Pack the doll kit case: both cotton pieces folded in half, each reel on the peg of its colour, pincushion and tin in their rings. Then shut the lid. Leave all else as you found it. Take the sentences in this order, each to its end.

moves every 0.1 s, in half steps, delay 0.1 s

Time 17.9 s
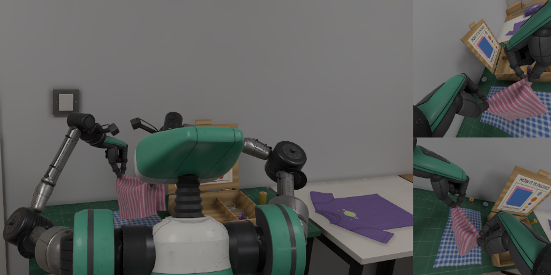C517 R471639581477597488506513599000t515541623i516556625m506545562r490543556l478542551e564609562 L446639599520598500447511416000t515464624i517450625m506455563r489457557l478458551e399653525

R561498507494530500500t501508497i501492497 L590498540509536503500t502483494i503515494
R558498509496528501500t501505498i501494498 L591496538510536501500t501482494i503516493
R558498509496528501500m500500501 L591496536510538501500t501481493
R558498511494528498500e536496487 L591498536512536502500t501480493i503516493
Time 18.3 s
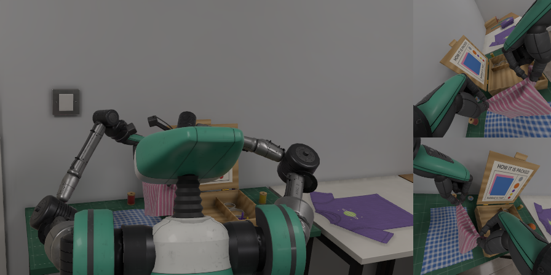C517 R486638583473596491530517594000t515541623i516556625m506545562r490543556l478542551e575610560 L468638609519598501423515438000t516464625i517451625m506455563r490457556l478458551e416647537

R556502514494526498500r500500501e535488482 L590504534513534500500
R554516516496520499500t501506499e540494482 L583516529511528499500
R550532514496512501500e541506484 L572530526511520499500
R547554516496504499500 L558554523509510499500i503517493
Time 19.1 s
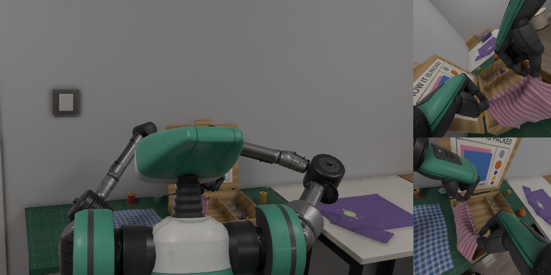C517 R507654590472595489545523587000t515541624i516557625m506545563r490543557l478542551e592617554 L497654620519598509410521462000t516464625i517451625m506455563r490457556l478458551e434649542

R542550514499498497500t501507497i501491497 L539550517m500500501l500500501e516506501
R541548516t501509497i501490497r499500499 L539548517502500501500e512492502
R541548516t502511496i502488496 L538546519t500488496i502510496e513488504
R544548514t502512496i503486495m500501499 L540544519t500486495i502512495e520486504
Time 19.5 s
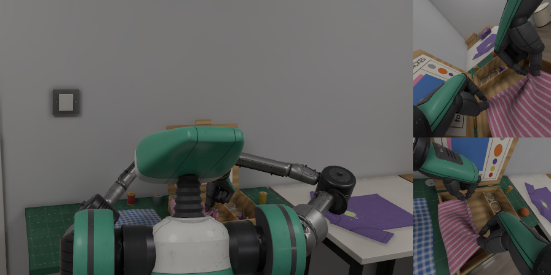C517 R515664593473596488544523587000t515542624i516557625m506545563r490543556l478542551e599623550 L505665624519598510410521462000t516463625i517450625m506455563r490457556l478458551e438649542

R544546514t502514495i503484494 L540546519t501484494i503514494m500500499e524486504
R540542513501500498500t502515494i502483493 L536540518502498501500t501483494i503516493l501500500e527486502
R533536509 L529534514t500481493i501518492e528490503
R520520504 L518520508t498483494i498515493e519494500
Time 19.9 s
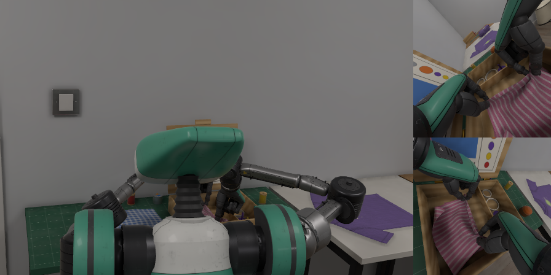C517 R523673596474596488544523587000t515542624i516557625m506545562r489543556l478542551e604627547 L513673627518598510410521462000t519463625i522450625m506455563r490457556l478458551e442647543

Lt500481493i501518492
Lt501480492i503519491
hold
Rt502514494 Lt501480493i503518492
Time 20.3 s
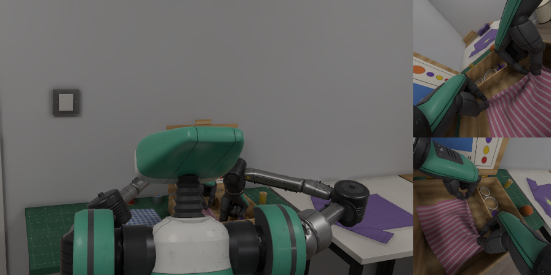C517 R526676597474596488544523587000t515542624i516557625m506545562r489543556l478542551e606628546 L515676628518598511410521462000t516463625i517450625m506455563r490457556l478458551e445646543

Rt501503498i501495497m500499503r500500502l500499501 L497496501t500492497i501505498m500500503r500501502l500501501
R499496497t500480502i499516501r500499504l500499503 L497494503t499515500i498480502m500501506r500500504l501501502
R497494497t500464501i498530500m500497508r500499506l501497506 L496492501t499531500i498465501m500501510r500502508l501502507e493490502
R495490496t500464500i499531500m500499509l501498507 L495490496t499532500i498462500m500501508r500501505e487488500
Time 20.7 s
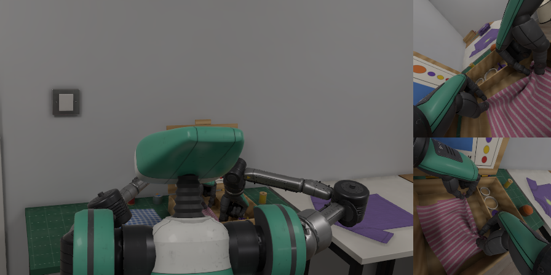C517 R526676597474596488544523587007t515533625i515565626m506544565r490542559l478540553e606628546 L515676628518598511410521462005t515469625i516441626m506456567r490458559l478459553e445646543

R496484494t500479499i500518499 L493484496i499477498m500500505e485490499
R494476494m500501504r500500502 L494474494t500508499r500500502l500500502e484486499
R492464491r500500502 L492464493502500501500e479478501
R490446492498500499500 L489448494e479464499
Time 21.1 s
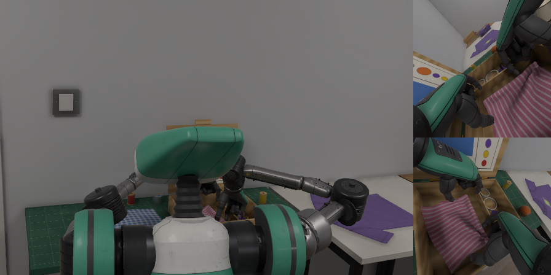C517 R524671595474596488544523587048t515504624i515590625m506544574r490541564l478539559e605627546 L514671627518598512410521462048t515496624i515410625m506456574r490459564l478460559e441642544

R486424491499498497500r500500502 L481424494500498500500r500501501e482452498
R480412489501496498500r500499501 L474410489498494499500e476450496
R474428489504490501500 L458426486494484498500r500501501e456464494
R471454492505484504500r500499501 L442456483488476498500
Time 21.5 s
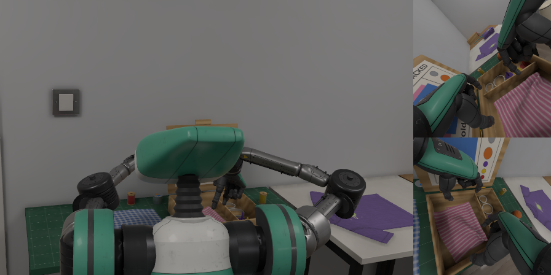C517 R521656594475596488542522588048t515504624i515590625m506544574r490541565l478539559e602622548 L509656626518598512411521459048t515496624i515410625m506456574r490460565l478460559e437634543

R470480496506478502500 L435480481486470498500
R469492498506476500500 L434492478486466498500
R467500498506476500500 L432498476488466498500
R466500499506478500500 L433500474488466498500
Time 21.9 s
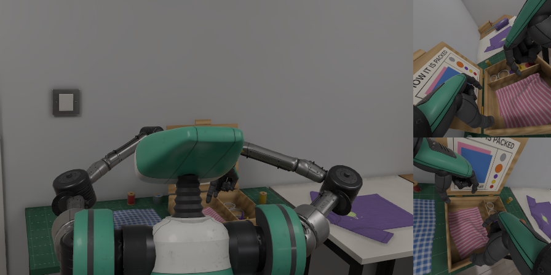C517 R514653593476596488525518595048t515504624i515590625m506544574r490540566l478539559e599620550 L494653621517598506426517436048t515496624i515410625m506456574r490460566l479460559e419632538

R466500501506478500500 L434500472489466496500
R463498503506476502500 L434498472489466496500
R463498503504476499500 L436500470489466496500
R463498505504476499500 L437500469489464496500
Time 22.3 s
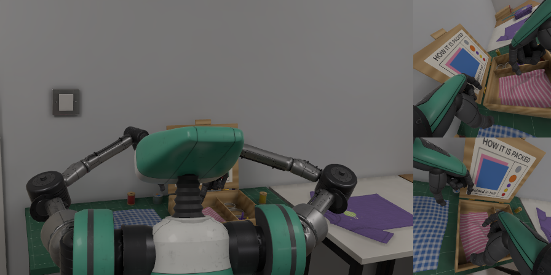C517 R506653593479597487509515599048t515504624i515590625m506544574r490540566l478539559e596620552 L480653615519598503445513418048t515496624i515410625m506456574r490460566l479460559e405632531

R460500506506476500500 L437500467491464497500
R458500505506476500500 L437498467491466495500
R456498506506476500500 L440498465491466495500
R454500506507476498500 L440500465491464495500e456490454
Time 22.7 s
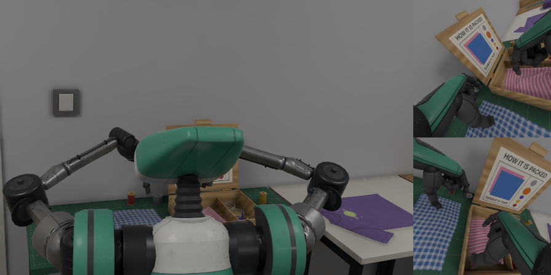C517 R498653595482597488491511599048t515504624i515590625m506544574r490540566l478539559e591620556 L466653608522598502468509406048t515496624i515410625m506456574r490460566l479460559e394632522

R453500508507476498500 L440500463491464495500
R451500507507476498500 L443500462493466496500
R449498508507476498500 L445500463493466496500
R449502508507476498500 L447504463493464496500
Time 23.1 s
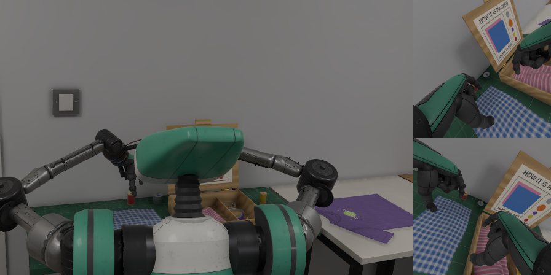C517 R487653597486598489473507596048t515504624i515590625m506544574r490540566l478539559e584619560 L454653600525597504494505400048t515496624i515410625m506456574r490460566l479460559e386631512

R448520506507476498500 L447520462493464496500
R448542506507476498500 L452542461493466496500
R456570505507480498500 L462570468495472496500
R467584504506484500500 L472584476496478499500e483522467
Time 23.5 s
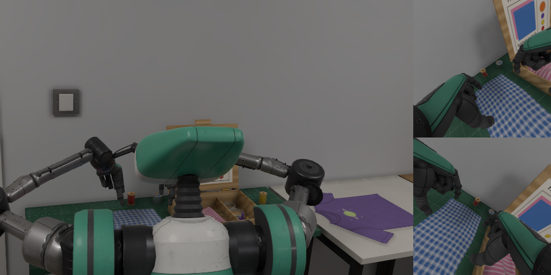C517 R477661598489599492457503590048t515504624i515590625m506544574r490540566l478539559e577623563 L444661593527596506519501402048t515496624i515410625m506456574r490460566l479460559e380634502

R478576501504490499500 L483578482496486499500e486518472
R485554499503494499500 L489554488498490499500
R492530497e495506503 L496528492
L499508497
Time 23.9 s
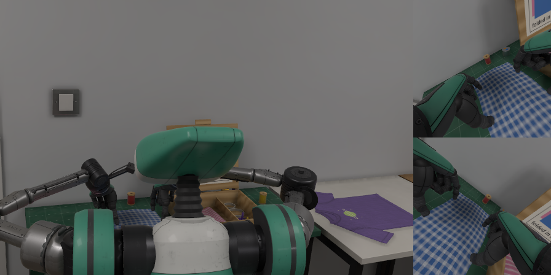C517 R473674598490599493452502588048t515504624i515590625m506544574r490540566l478539559e575627565 L441674590527596507527499404048t515496624i515410625m506456574r490460566l479460559e378637498

hold
hold
hold
R500514500 L505514497500504500500
R498528499 L508530494500508500500
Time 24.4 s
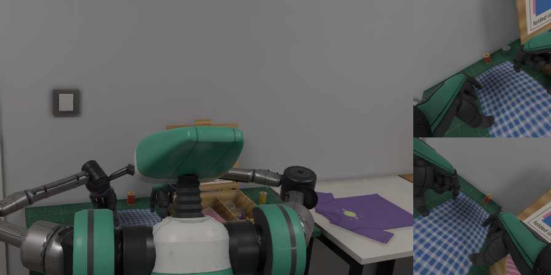C517 R473674598490599493452501588048t515504624i515590625m506544574r490540566l478539559e575627565 L442674590527596507526499404048t515496624i515410625m506456574r490460566l479460559e378637498

R498532499 L506534496
R499526497 L503526499499504502500
R501522498 L503522499
R502520501 L501520498
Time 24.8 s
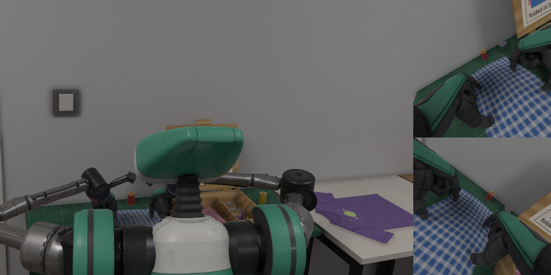C517 R473680598490599493452502588048t515504624i515590625m506544574r490540566l478539559e574630565 L443680589527596505522499403048t515496624i515410625m506456574r490460566l479460559e378639498

R502514501 L499514497t500499500
L500514500500500500500
Li500501500
Ri500499500
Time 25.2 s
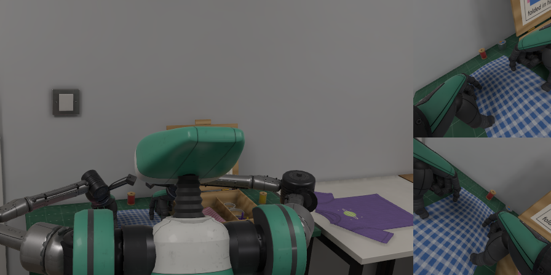C517 R473681598490599493452501588048t515504624i515590625m506544574r490540566l478539559e574630565 L443681589527596506522499402048t516496624i515410625m506456574r490460566l479460559e378639498

Rt500503500i500496500 Lt499497500i500504500
R500512500t500509500i500490500 Lt499491500i500510500
Rt500513500i500486500 L502512501t499487500i500514500
R498512499i500498500 L502510501
Li500513500
Rt501512500 L501512503t500488500i500512500
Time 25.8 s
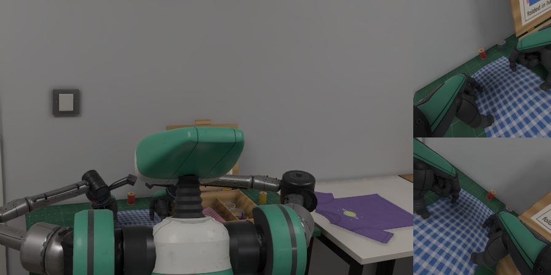C517 R473681598490599493452501588044t514507624i514587625m506544574r490540566l478539559e574630565 L443681589527596506522500402041t515494624i515419625m506456574r490460566l479460559e378639498

R497512501t501512500 L501512503t500488500i500512500
L501512503i500512500
R495512503 Lt500489500i501513500
Ri501499501 L502514501t500489500i501515500
